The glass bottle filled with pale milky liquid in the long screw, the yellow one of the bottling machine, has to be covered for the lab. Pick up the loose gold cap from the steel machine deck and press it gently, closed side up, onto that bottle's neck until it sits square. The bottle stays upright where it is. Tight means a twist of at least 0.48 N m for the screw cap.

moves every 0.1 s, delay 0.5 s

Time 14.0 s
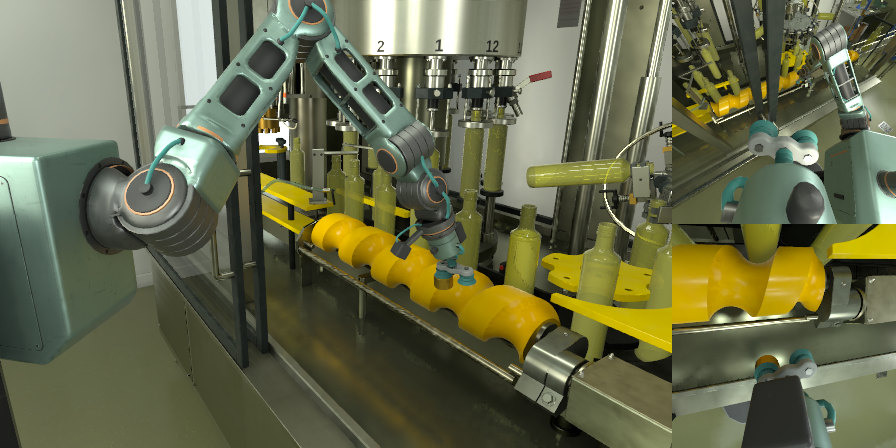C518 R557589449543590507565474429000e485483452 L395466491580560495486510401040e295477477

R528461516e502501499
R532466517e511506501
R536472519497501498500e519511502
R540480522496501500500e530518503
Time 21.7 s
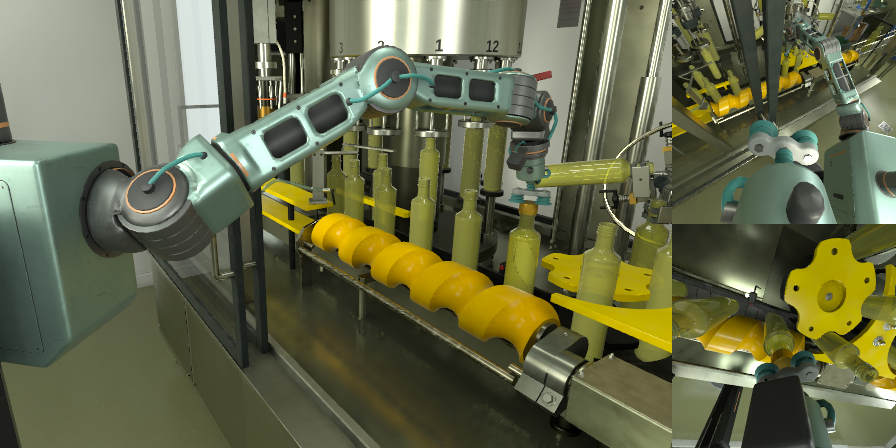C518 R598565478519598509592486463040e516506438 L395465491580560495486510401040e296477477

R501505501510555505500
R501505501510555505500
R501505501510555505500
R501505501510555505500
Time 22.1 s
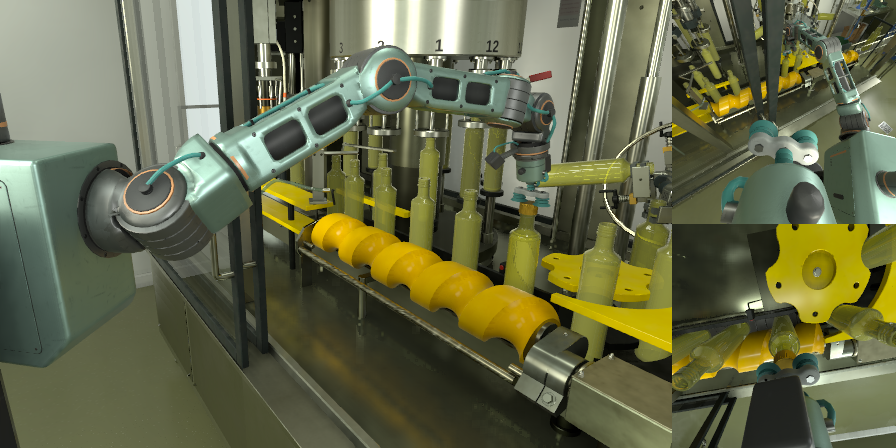C518 R598565478519598509561496421040e516505438 L395465491580560495486510401040e296477477

R501505501510555505500
R501505501510555506500
R502505501510555506500
R502505501510555505500
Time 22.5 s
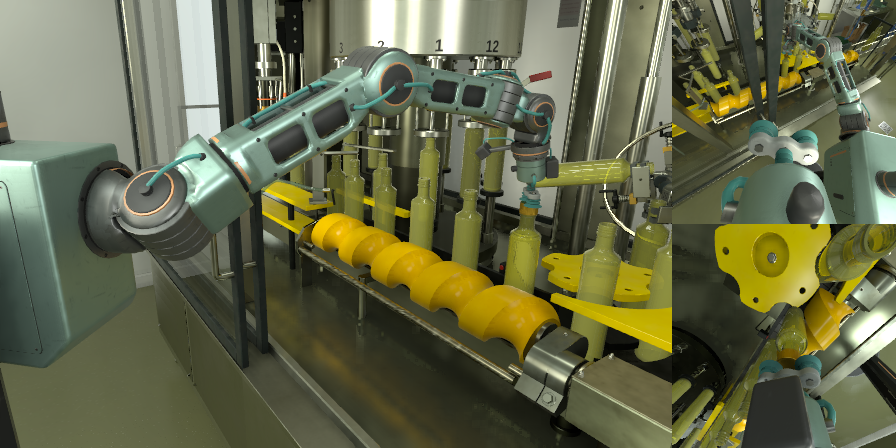C518 R598565478519598509475514404040e516505437 L395465491580560495486510401040e296477477

R501505501510555505500
R501505501509555506500
R501502500507543505500e501509506
R499495499503521502500
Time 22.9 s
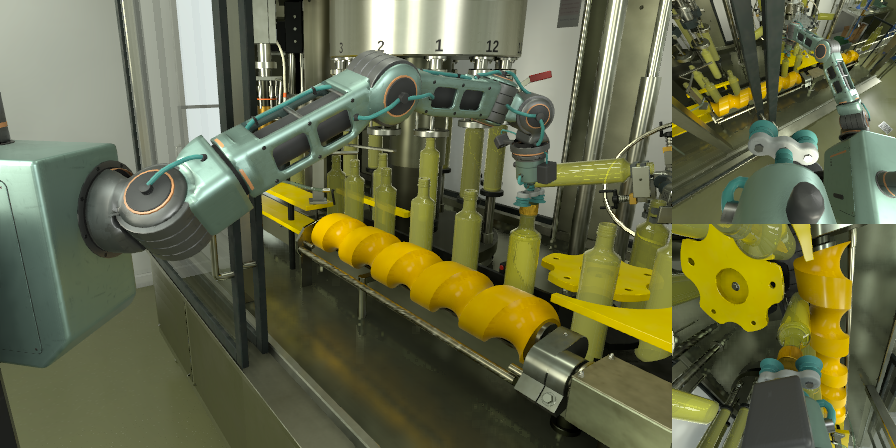C518 R598566478519598510413521456040e517508437 L395465491580560495486510401040e296477477

R497488498
R497484498
R497486499498489499500
R498493500494467497500
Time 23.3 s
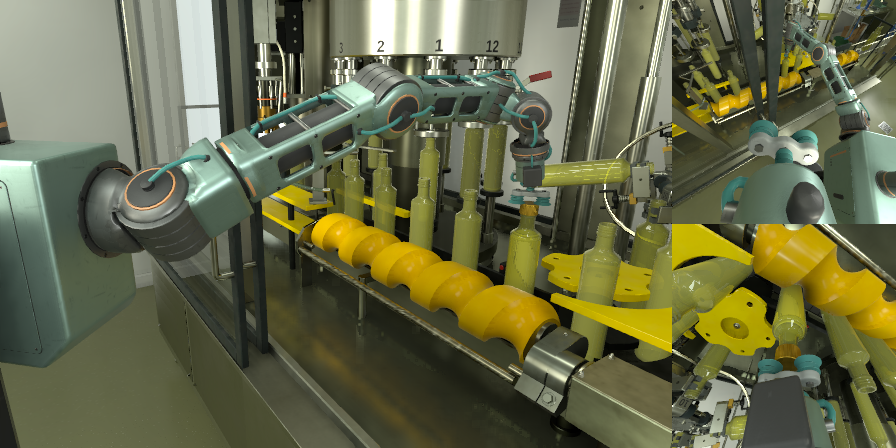C518 R598566478519598510408514536040e519514440 L395465491580560495486510401040e296477477

R499498500491452495500
R500499499490448495500
R500500499490447495500
R500500500490447495500
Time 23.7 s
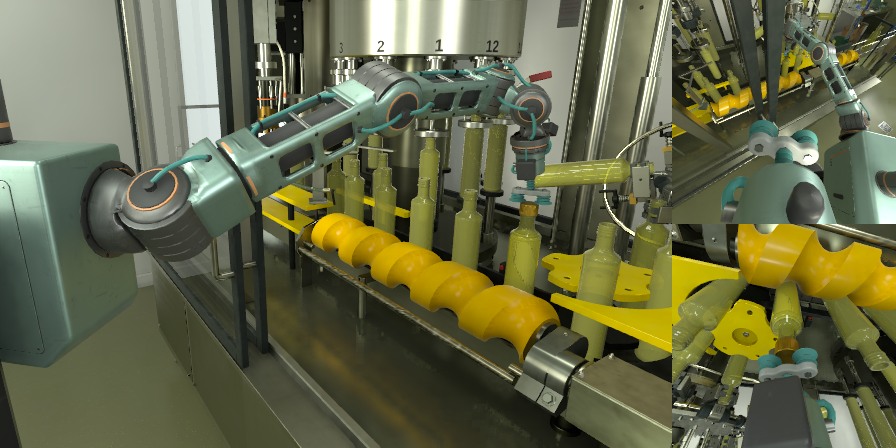C518 R597562478519598509416511552040e517511440 L396465491579560495486510401040e296477477

R500500500491447495500
R499499500491447495500
R499500500490448495500
R500500499490447495500
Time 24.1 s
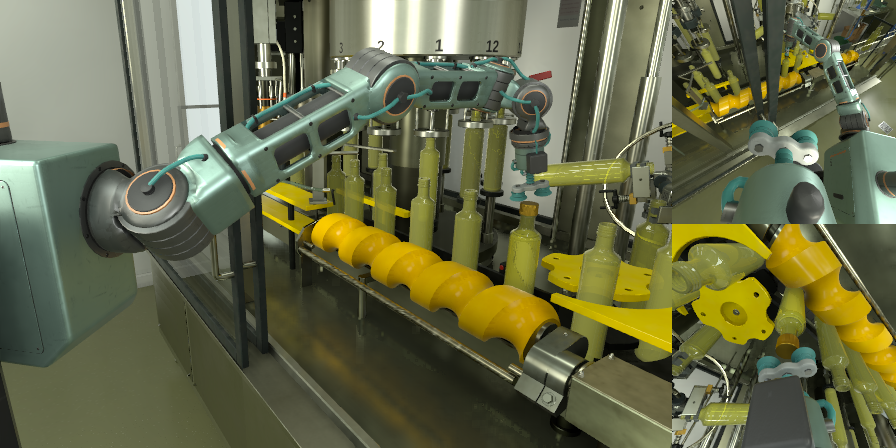C518 R597560478519598509402519502040e516506438 L395465491580560495486510401040e296477477

R500500499490447495500
R500500500490447495500
R500500500490448495500
R500500500490448496500
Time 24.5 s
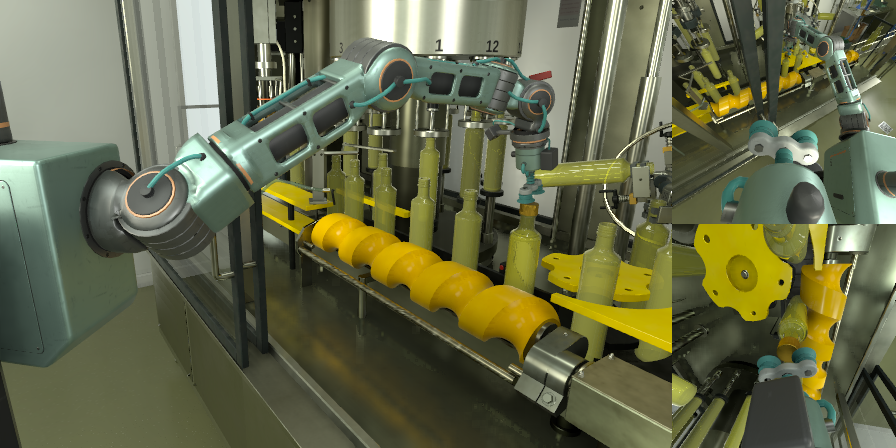C518 R597560478519598509441519421040e515502436 L395465491580560495486510401040e296477477

R500499500490447496500
R500500499490447495500
R500500499491448495500
R500500500490447496500
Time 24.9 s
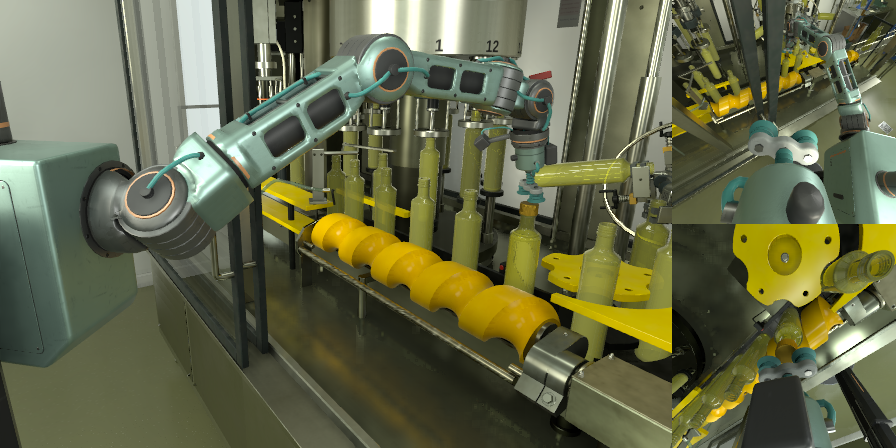C518 R597560478519598509518505402040e513500436 L395465491580560495486510401040e296477477

R500500500490447496500
R500500500490448495500
R500502500493459496500
R499506499496480499500
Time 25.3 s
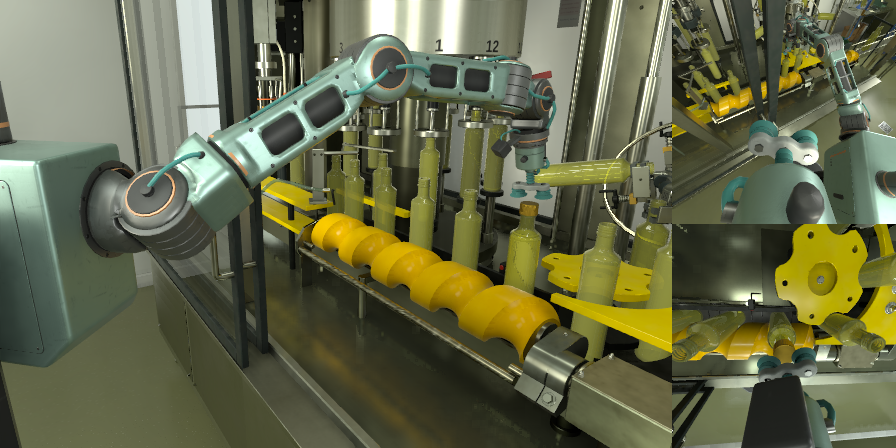C518 R597560478519598509582489444040e514501437 L395465491580560495486510401040e296477477

R501510500
R504513502
R504514502
R503512502
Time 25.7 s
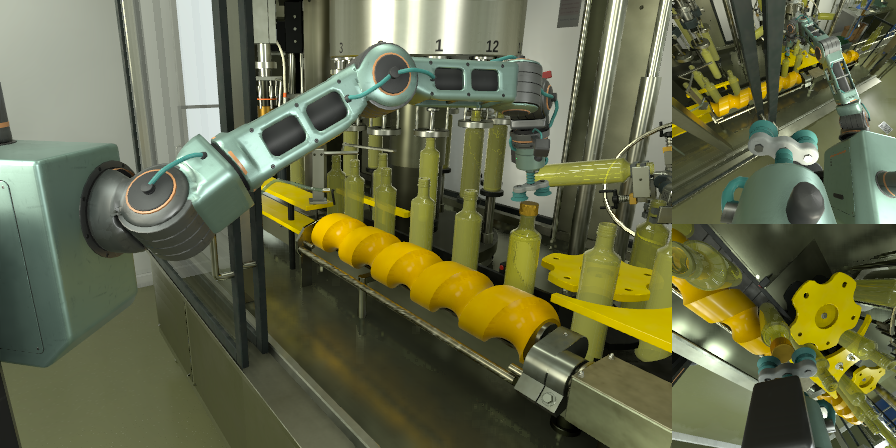C518 R597559478519598509595479522040e516505438 L395465491580560495486510401040e296477477

R502509501
hold
R501505500
hold
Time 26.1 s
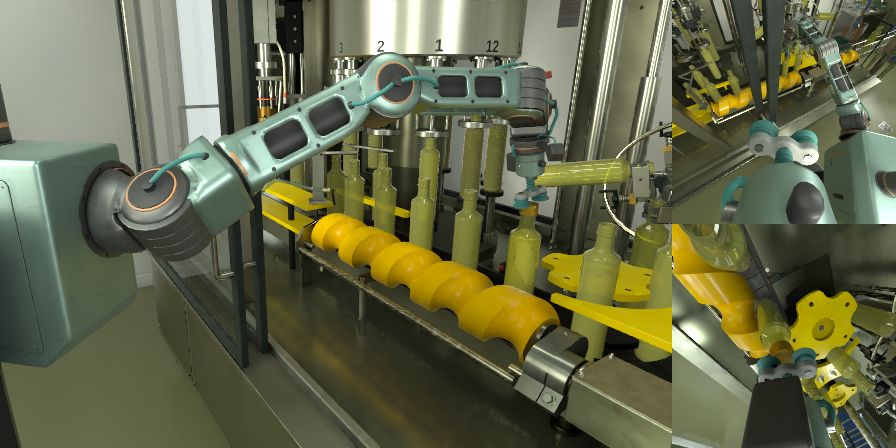C518 R597563478519598509590480539040e518509438 L395465491580560495486510401040e296477477

hold
hold
R501505500505523502500
R501505500509545504500
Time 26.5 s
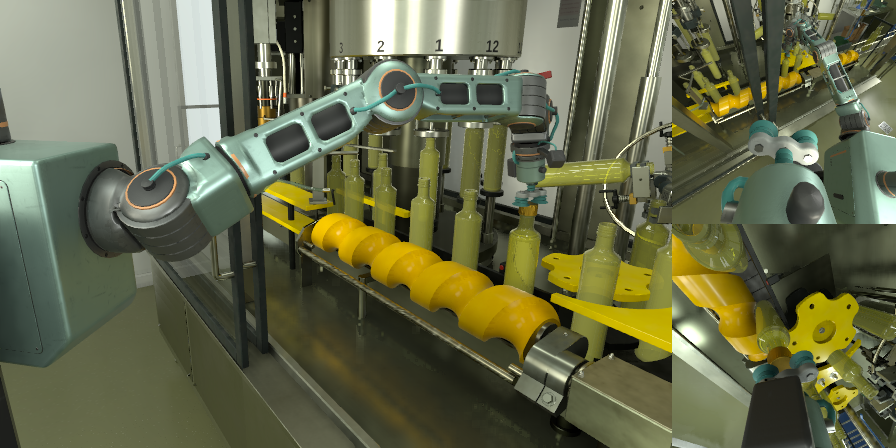C518 R598566478519598509590479539040e518511438 L395465491580560495486510401040e296477477

R501505500510553505500
R501505501509554505500
R501505501509555505500
R501505501510555505500
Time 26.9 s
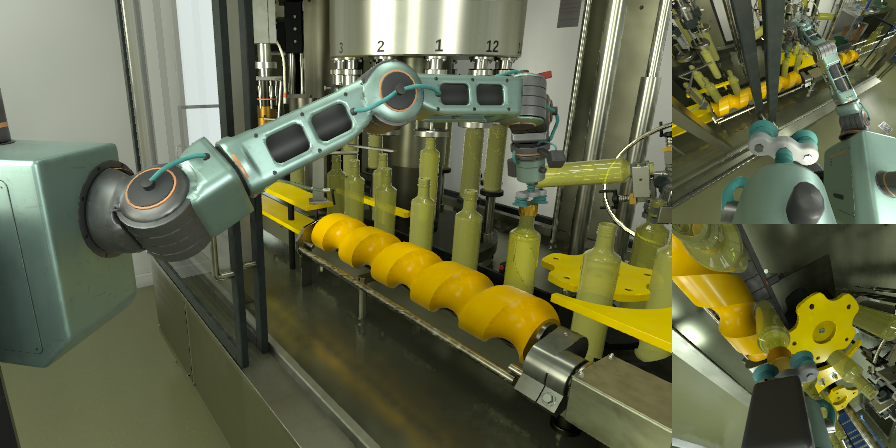C518 R598566478519598509590479539040e519511438 L395465491580560495486510401040e296477477

R501505502510554505500
R501505501510554505500
R501505501510555505500
R501505501510555505500
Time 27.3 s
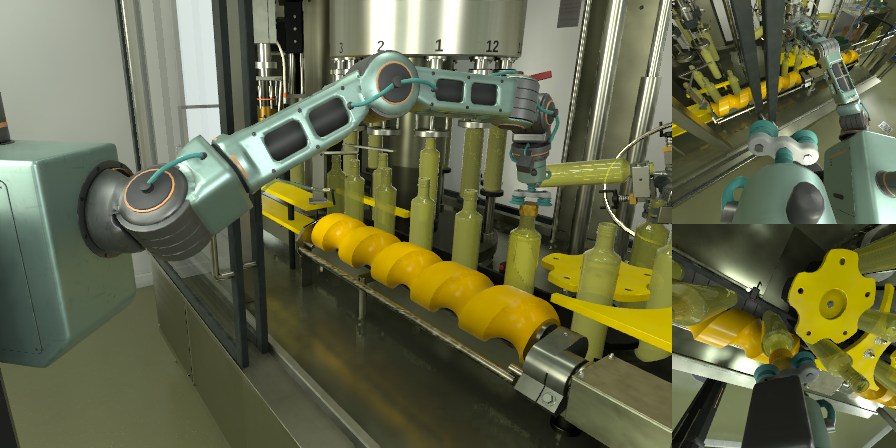C518 R598566478519598509594485468040e517507438 L395465491580560495486510401040e296477477

R501505501509554505500
R502505501509554505500
R502505501510555506500
R501505500510555506500
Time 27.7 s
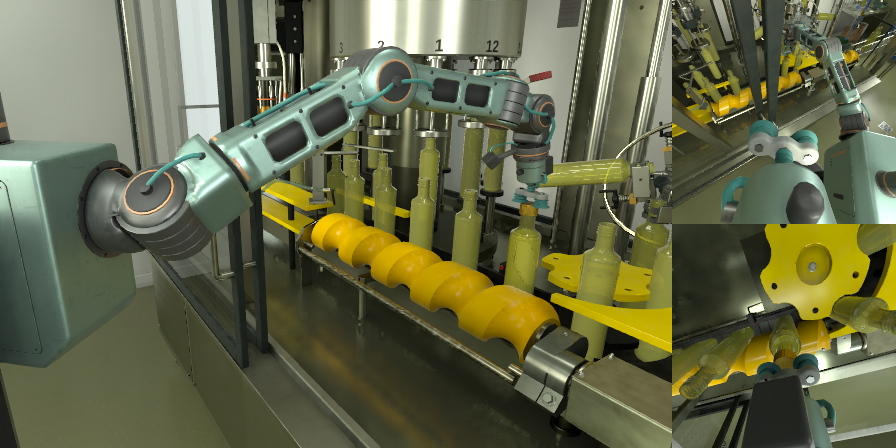C518 R598566478519598510551499414040e516505437 L395465491580560495486510401040e296477477

R501505500510554505500
R502505500510554505500
R502505500510554506500
R502505500510555506500e503511505
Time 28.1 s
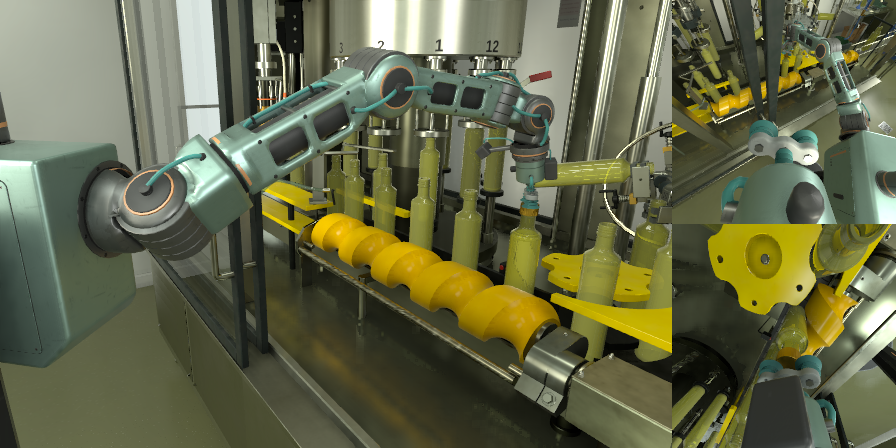C518 R598566478519598509464516408040e516506437 L395465491580560495486510401040e296477477

R502505501510555505500
R501505500509551505500
R501505500505532504500
R502505500502512502500
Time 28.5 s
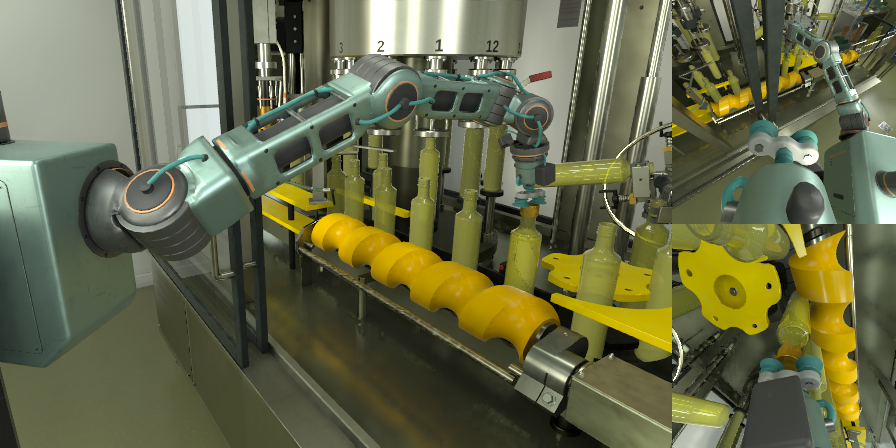C518 R598566478519598510409521465040e518509438 L395465491580560495486510401040e296477477

hold
hold
R500498498
R498490498
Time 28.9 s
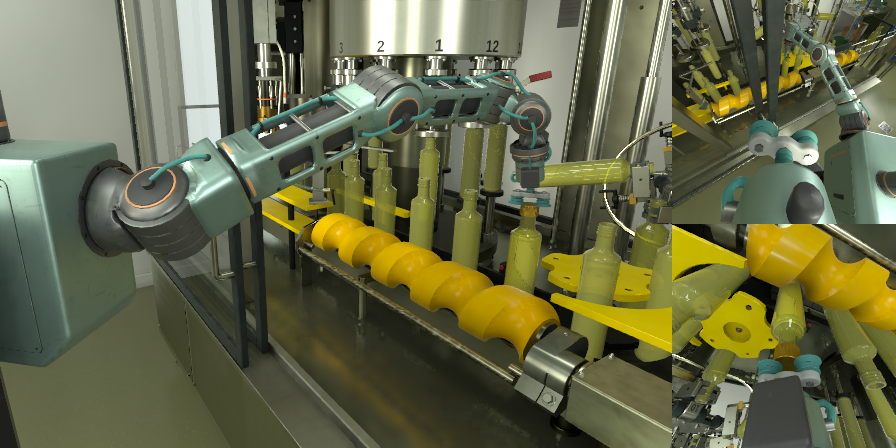C518 R598566479520598510408515535040e519514440 L395465491580560495486510401040e296477477

R497486498
R496485498499498500500
R497489499497484498500
R498495500494469497500
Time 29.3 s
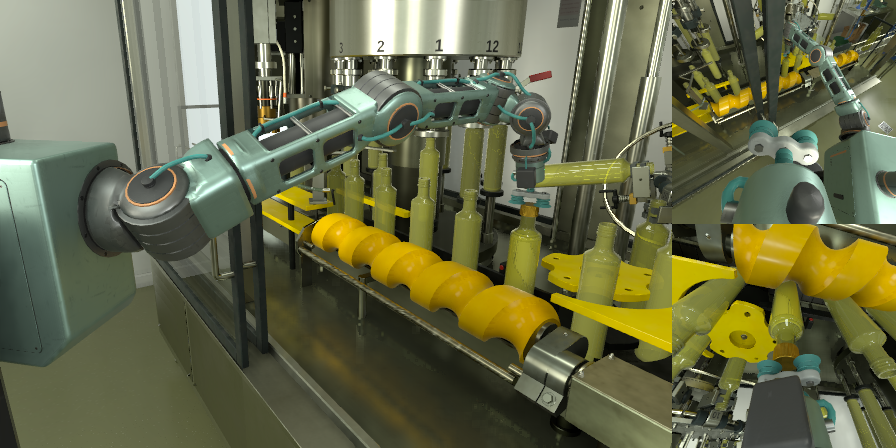C518 R598566478519598510416511552040e519515441 L395465491580560495486510401040e296477477

R499499500492459496500
R500500500491453495500
R501500500491451495500
R500500500491450495500
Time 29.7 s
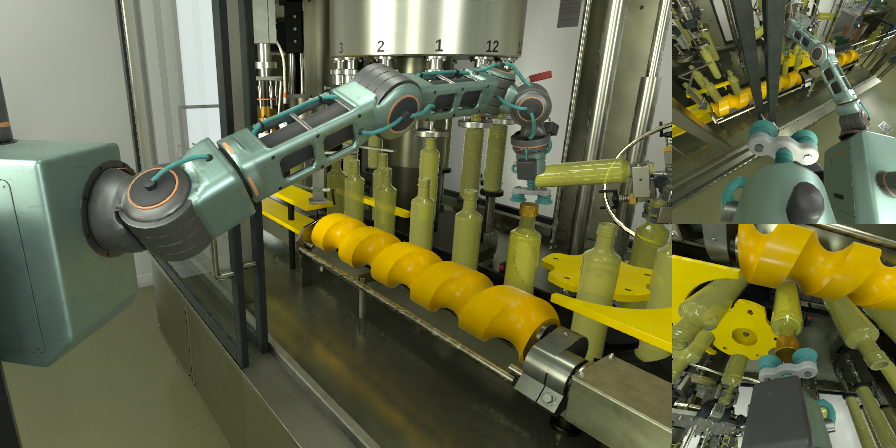C518 R597562478519598509415511552040e518512441 L396465491579560495486510401040e296477477

R499500499491451496500
R499499499491451495500
R500499500490450494500
R501499500490450493500
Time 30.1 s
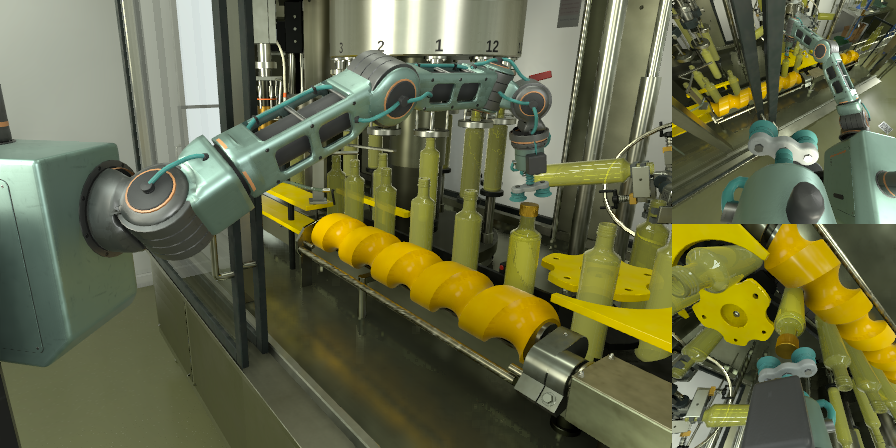C518 R597560478519598509402520495040e516507438 L395465491580560495486510401040e296477477

R501499500491450490500
R501499500492450487500
R501499500492451486500
R501499500491454485500
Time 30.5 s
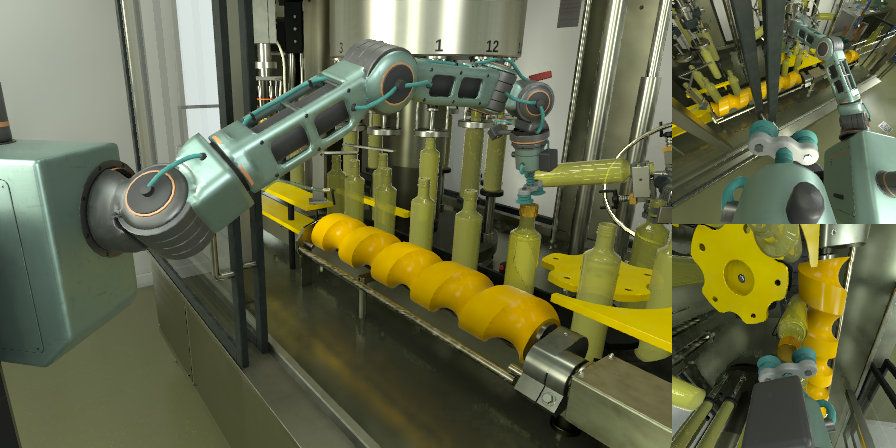C518 R597560478519598509434520427040e515502436 L395465491580560495486510401040e296477477

R500498502490456483500
R500497503490458483500
R499497503494461487500
R499498501498465493500
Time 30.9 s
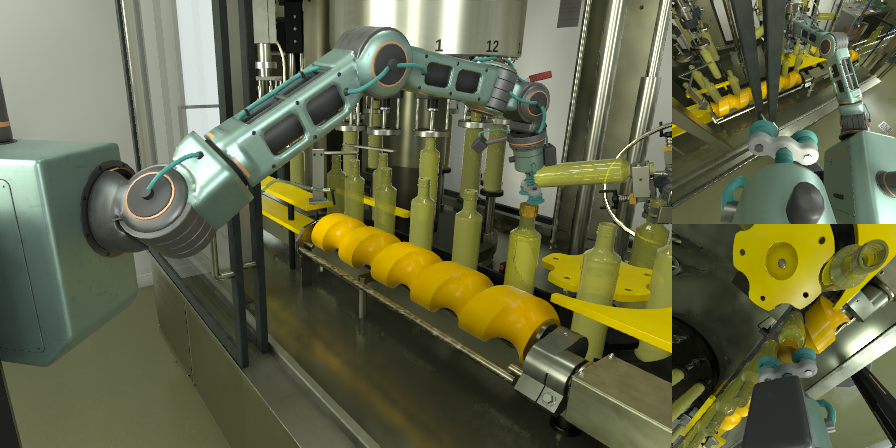C518 R597560478526596512506510401040e512497435 L396465491579560495486510401040e296477477

R500500499500479497500
R501500499501493499500
hold
R499500501
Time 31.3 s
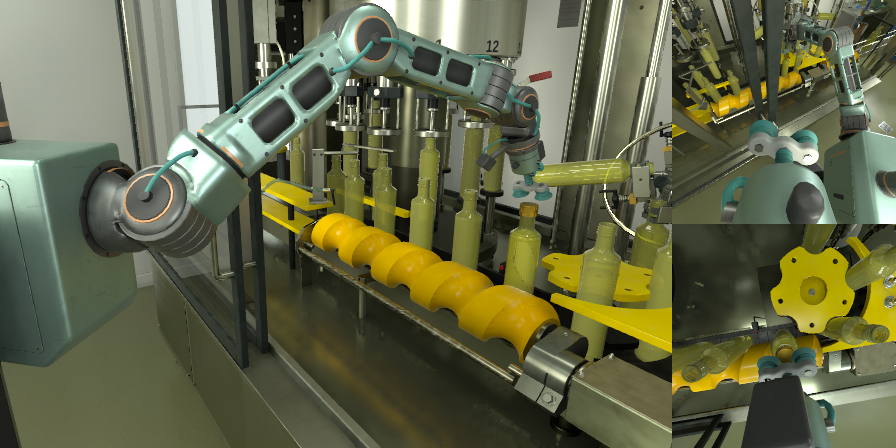C518 R598559478539590520567487427040e507491435 L395465491580560495486510401040e296477477

hold
hold
R500500499
hold
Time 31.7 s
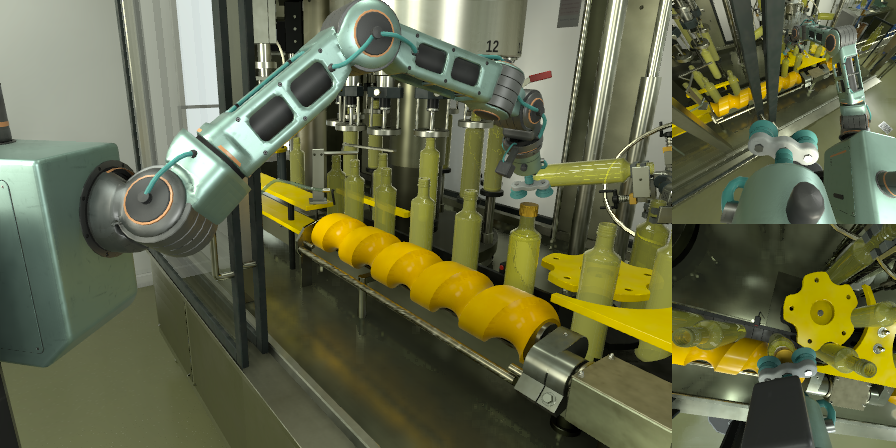C518 R597559479537588531586481453040e508490432 L396465491580560495486510401040e296477477

hold
R499500500
hold
hold
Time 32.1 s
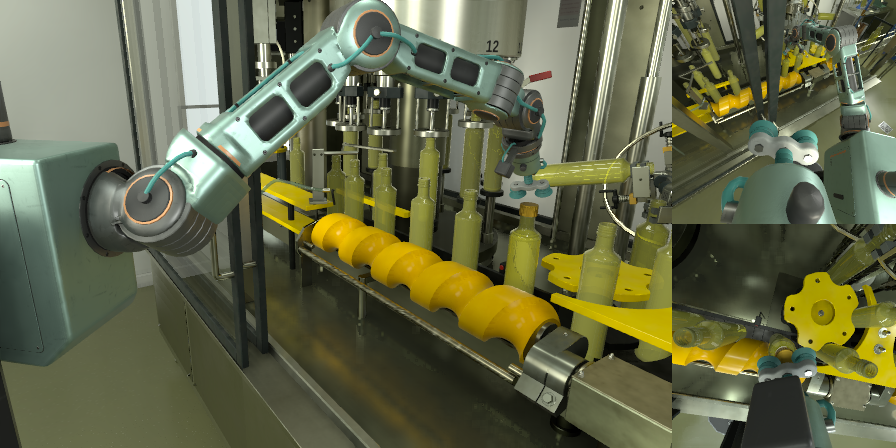C518 R597559479537588531586481453040e508490432 L395466491580560495486510401040e296477477

R500505500
R501511500
R504514502
R507513504
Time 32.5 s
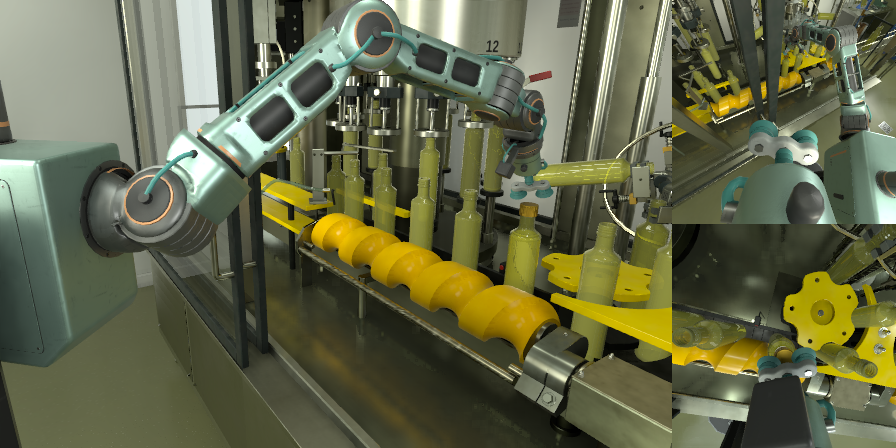C518 R597559479537588531586481453040e508490432 L396465491579560495486510401040e296477477

R507512504
R506513503
R505514502
R505516501
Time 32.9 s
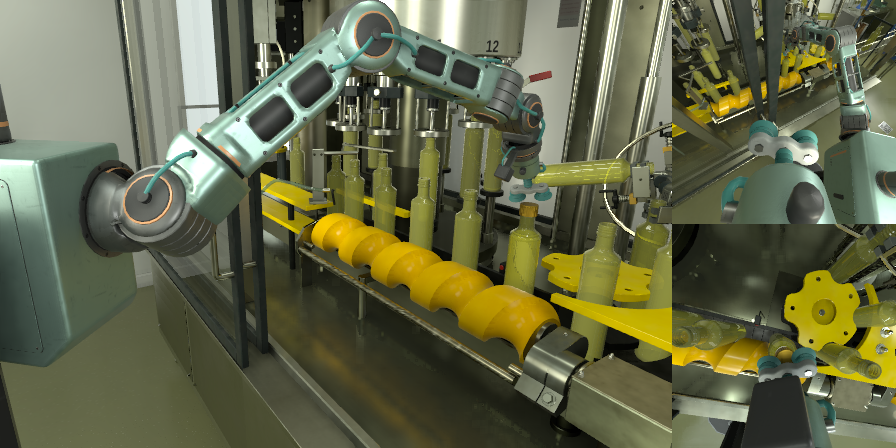C518 R597561479537588531586481453040e508491432 L395465491580560495486510401040e296477477

R507521501
R509526501
R509527501
hold
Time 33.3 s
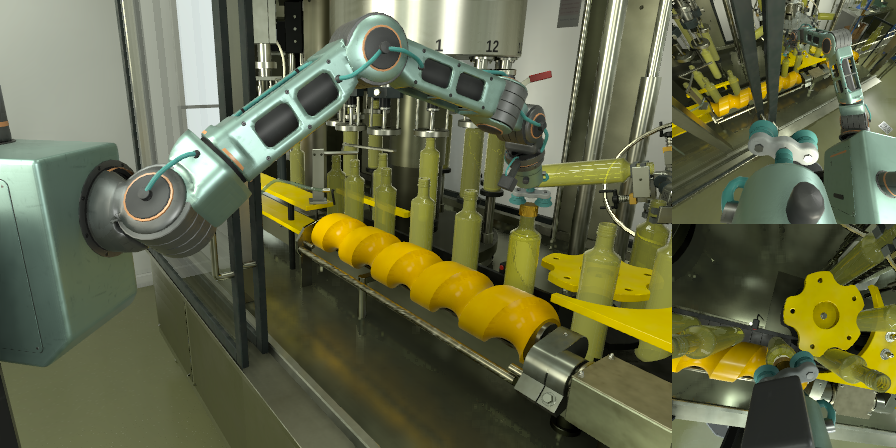C518 R600565481537588531586481453040e511495434 L395465491580560495486510401040e296477477

hold
hold
R509529501
R509531501
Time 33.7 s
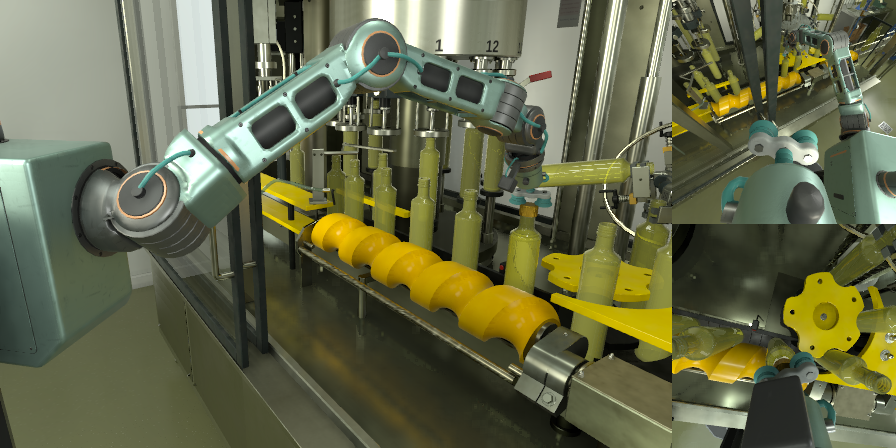C518 R600565481537587531586480453040e513498434 L393465490580560495486510402040e295477477

hold
hold
hold
hold
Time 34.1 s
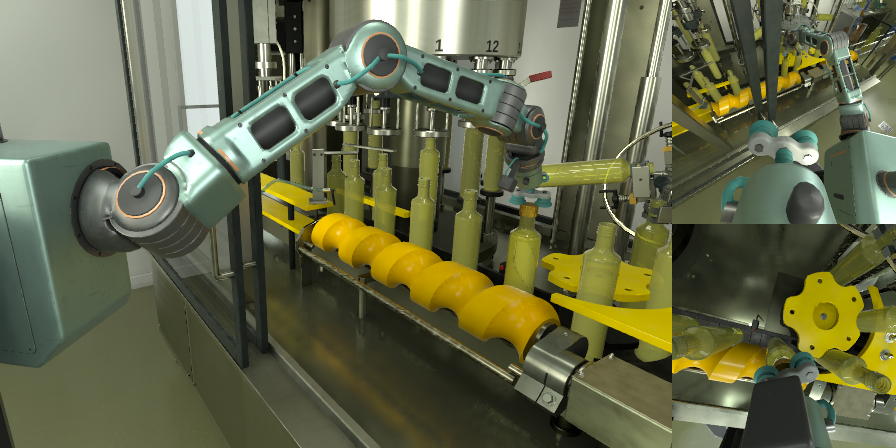C518 R600565481537588531586480453040e513498434 L393465490580560495486510401040e295477477

R510530501501504502500
R511531499503522505500
R512531498505539507500
R511530499505530505500
hold
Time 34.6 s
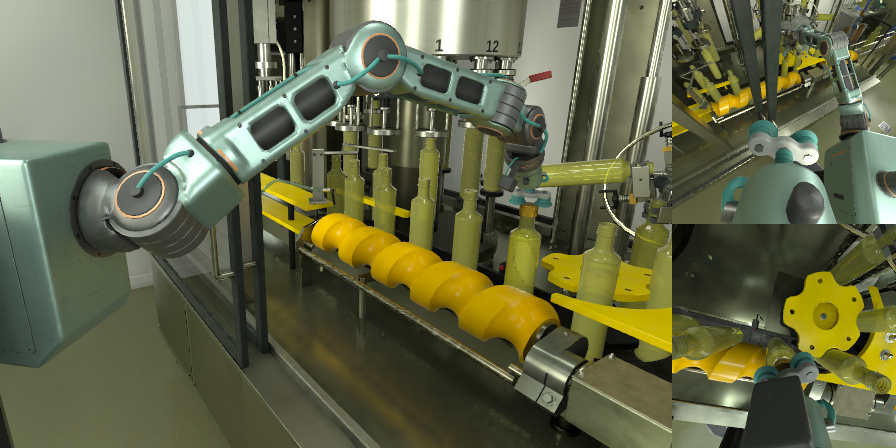C518 R600565481537588531586480453040e513498435 L392465490580560495486510402040e295477477

hold
hold
R509531501
R509531501502505501500
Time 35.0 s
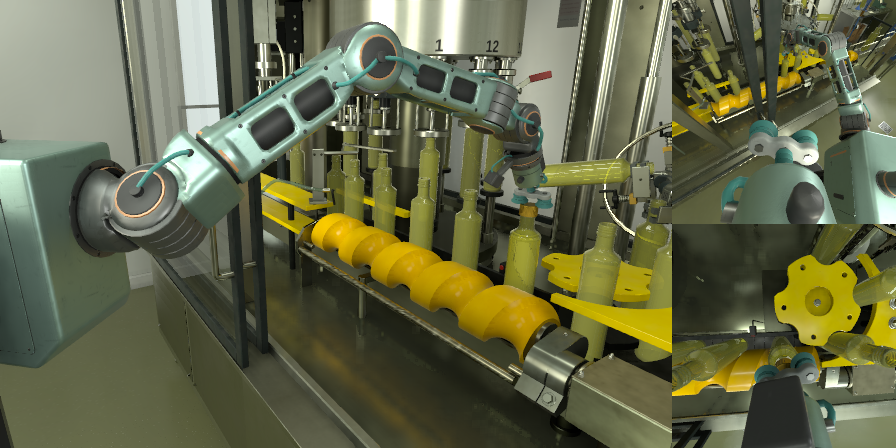C518 R601565480540589522570486430040e512498437 L392465490580560495486510402040e295477477

R509531500509522505500
R509531500515536509500
R509531500511527507500
R510531501504511503500
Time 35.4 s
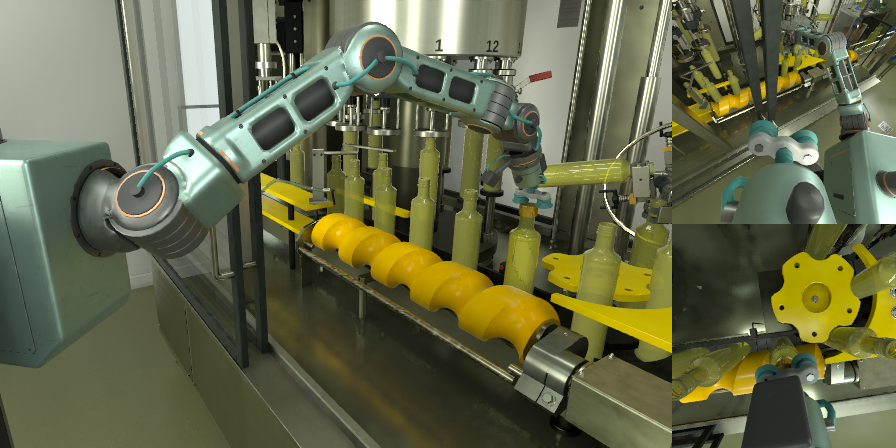C518 R601565480541589521564489424040e512498437 L393465490580560495486510402040e295477477

R509531501501504501500
hold
hold
R509532501
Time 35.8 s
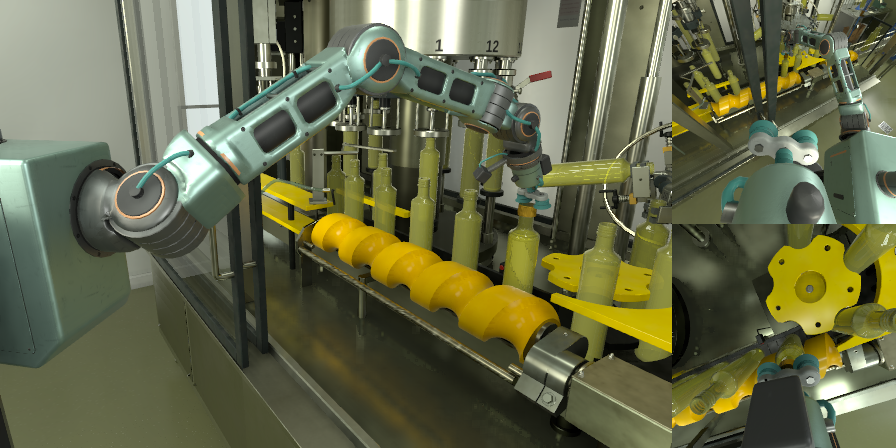C518 R601565479540589520541502409040e513498435 L392465490580560495486510402040e296477477

R509532500501506500500
R510532499507523501500
R511532499512538501500
R509532500509529501500
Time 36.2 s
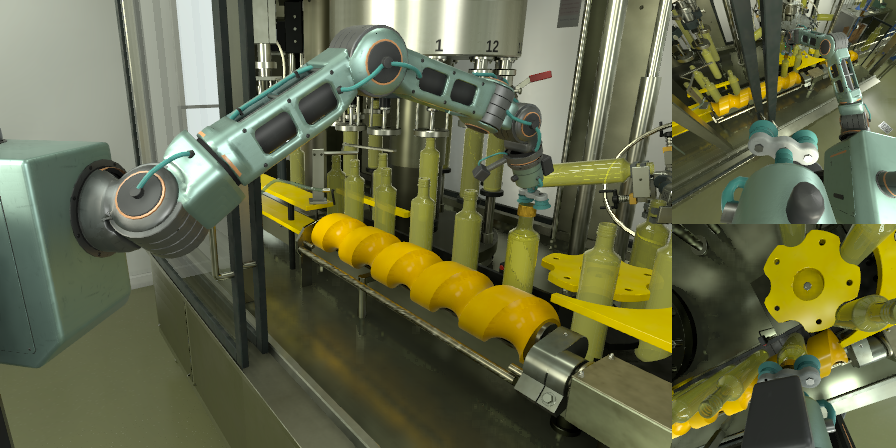C518 R601566479540589520533506406040e513499434 L392465490580560495486510402040e295477477

R507533501503512500500
R507532502500505500500
hold
R506532502
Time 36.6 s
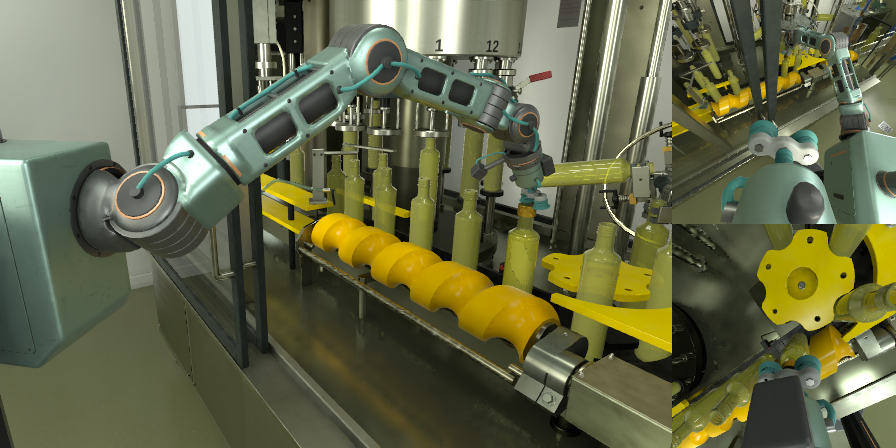C518 R601565479543588518513513402040e513498434 L393465490580560495486510402040e295477477

hold
R506531502
R503524501
R500515501
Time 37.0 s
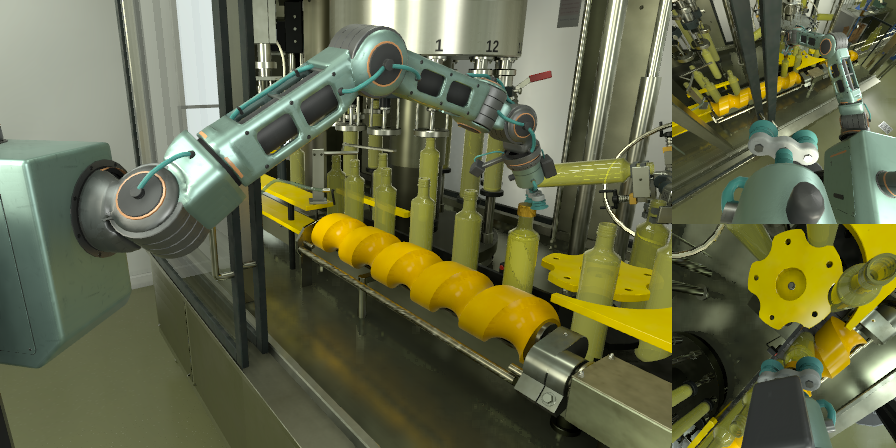C518 R602565478545588515496519402040e513498435 L393465490580560495486510402040e296477477

R498507501
R496499500
R493495499
R492491499
R492489498
R494486497501499499500
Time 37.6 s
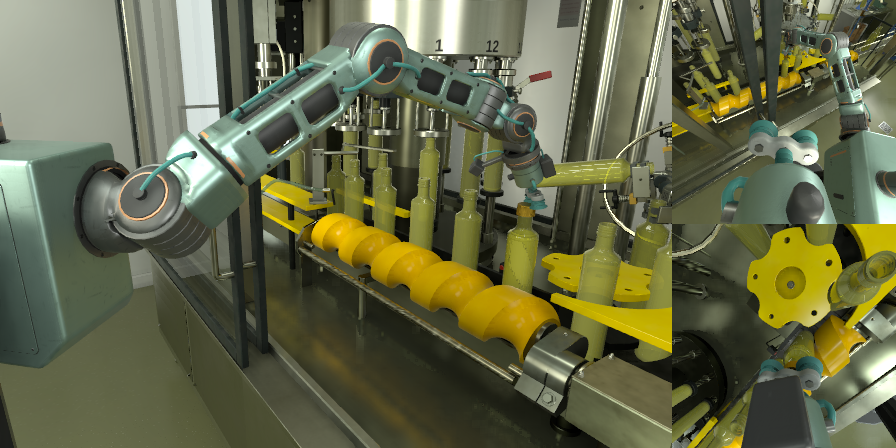C518 R601565478545588515496518402040e512497434 L394465490580560495486510401040e295477477

R493483495500496499500
R488480493499494499500
R478477489498491498500
R470474485498490498500e474469480
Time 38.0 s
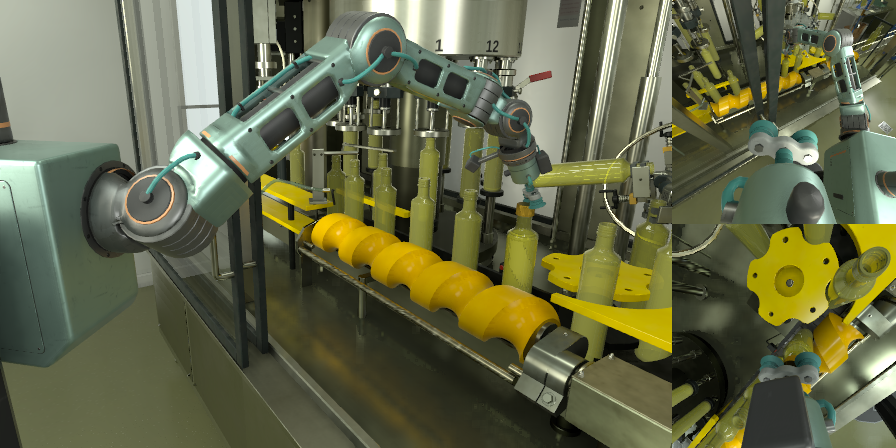C518 R599563478545588514495518402040e509493433 L396465491579560495486510401040e296477477

R465476482499490499500e471469477
R464480482499491499500
R470486485499493499500e474478484
R479493490499495500500e478485494
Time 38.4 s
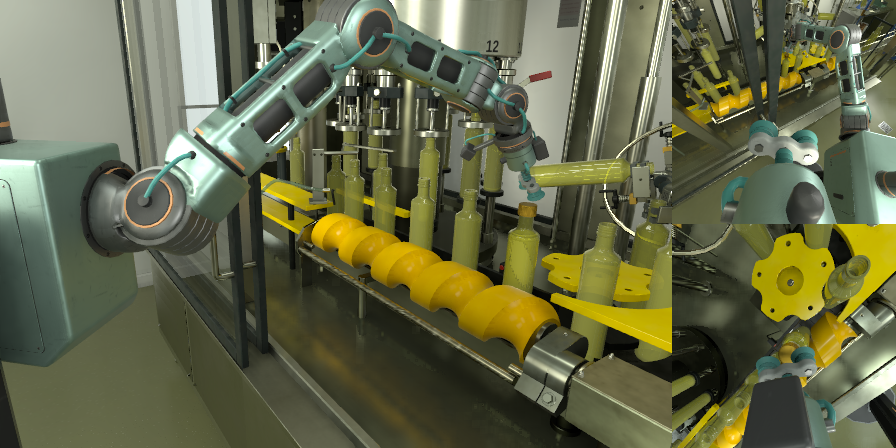C518 R595556476546588516500518402040e506486429 L396465491579560495486510401040e296477477

R490498495
hold
hold
hold
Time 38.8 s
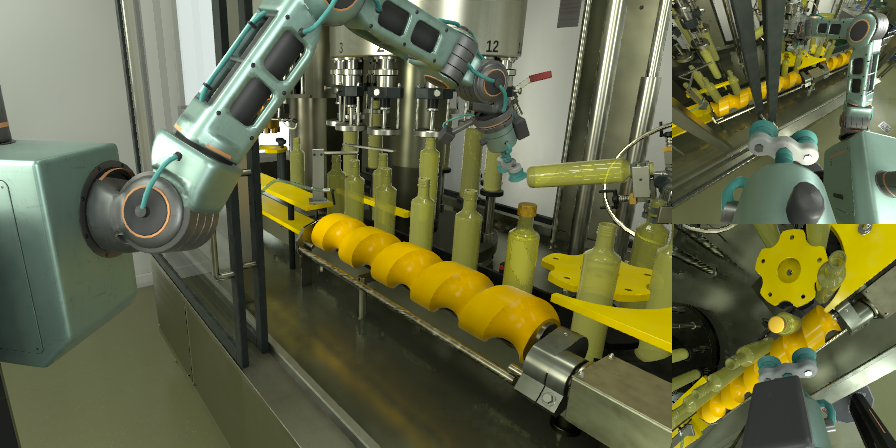C518 R583546470546587521513516402040e494473419 L395465491580560495486510401040e296477477

hold
hold
hold
hold
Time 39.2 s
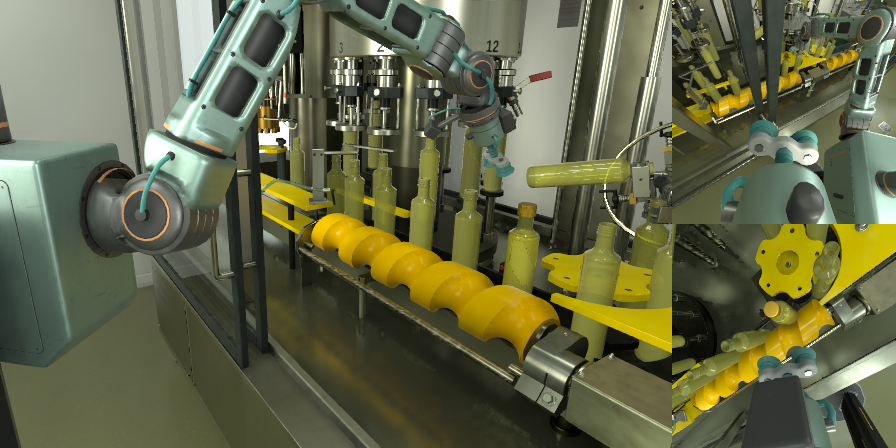C518 R575543466545586523519515403040e487469417 L395465491580560495486510401040e296477477

hold
hold
hold
hold
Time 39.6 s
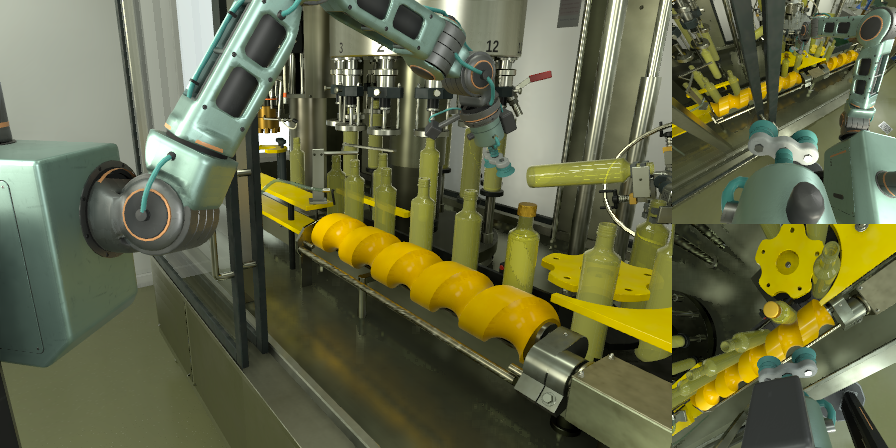C518 R575543466545587522519515403040e488469417 L395465491580560495486510401040e296477477

hold
hold
hold
hold
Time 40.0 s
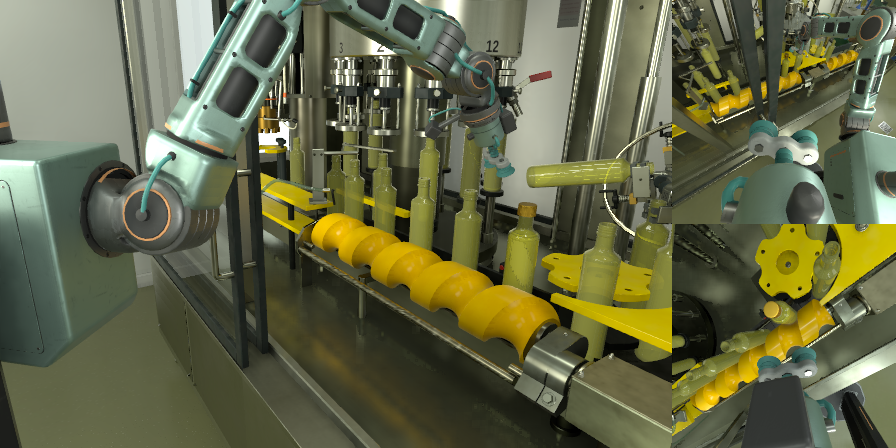C518 R576543466545587522519515403040e488469417 L395465491580560495486510401040e296477477

hold
hold
hold
hold
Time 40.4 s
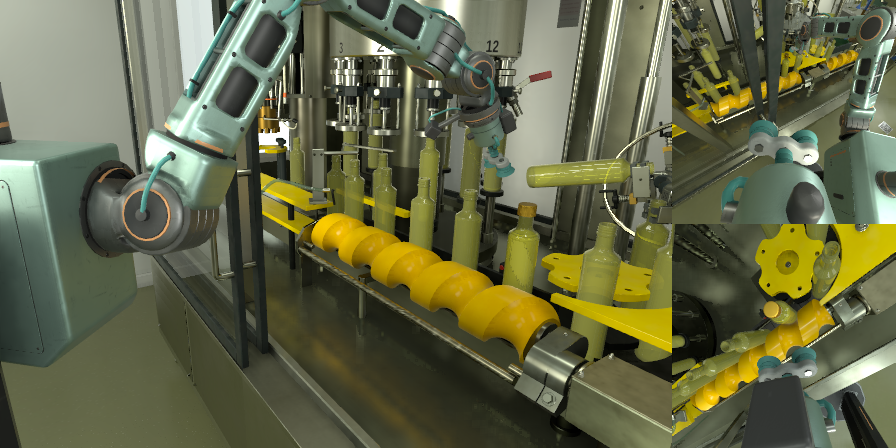C518 R575543466545587522519515403040e488469417 L395465491580560495486510401040e296477477

hold
hold
hold
hold
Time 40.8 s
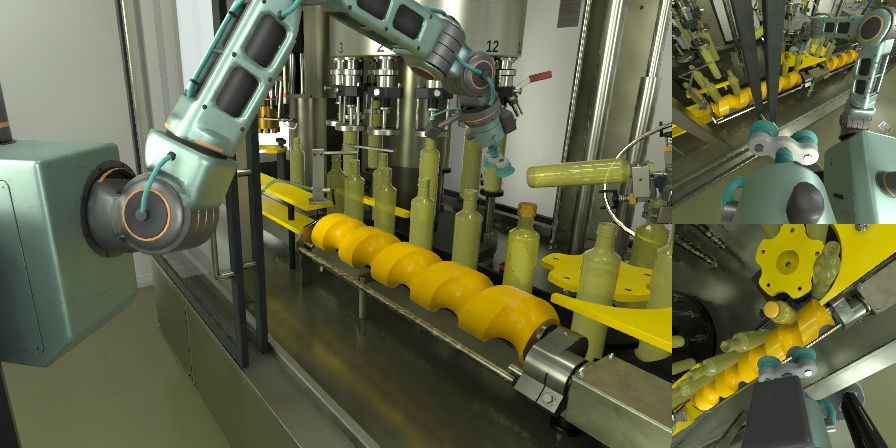C518 R576543466545587522519515403040e488469417 L395465491580560495486510401040e296477477

done
